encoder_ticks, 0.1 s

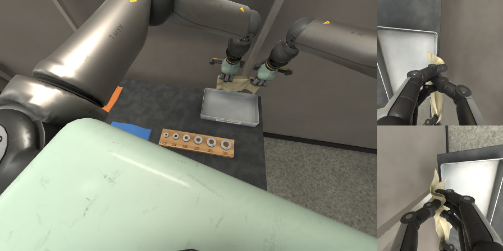R joints 98 14 -116 66 -55 3 -46, 727 -91 204, 33 8 -94, -92 -20 -34, 0, tips 0 -7 143, 23 0 143, 0 10 148, -23 -1 144. L joints 101 6 -121 69 -61 0 -12, 698 64 206, 34 8 -94, 92 19 35, 0, tips 0 -9 138, 23 4 142, 0 -19 147, -23 -6 143. Torso joints 881. Base. Camera 115 23 736, 41 18 -90, 39 -92 0
3162,2205,724,2803,1419,2084,1522,0,0,-7,143,23,0,143,0,10,148,-23,-1,144,3199,2112,673,2837,1352,2052,1908,0,0,-9,138,23,4,142,0,-19,147,-23,-6,143,881,0,0,2048

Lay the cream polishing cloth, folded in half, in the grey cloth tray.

3153,2196,723,2792,1424,2082,1521,0,0,0,140,23,0,143,0,-1,144,-23,-1,144,3191,2115,670,2835,1359,2047,1905,0,0,-16,134,23,4,142,0,-6,143,-23,-7,143,881,0,0,2048
